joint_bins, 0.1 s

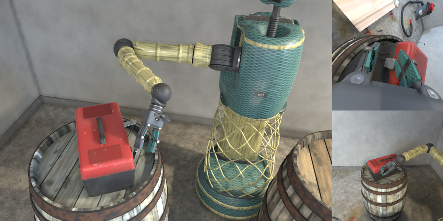R joints 130 87 54 129 56 66 11, 670 -487 1017, 69 -15 -70, 40 -74 55, 50. Torso joints 595. Camera 1505 -243 1894, -77 -15 -62, -20 98 1

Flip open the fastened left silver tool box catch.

126 127 126 131 124 128 133 114 128
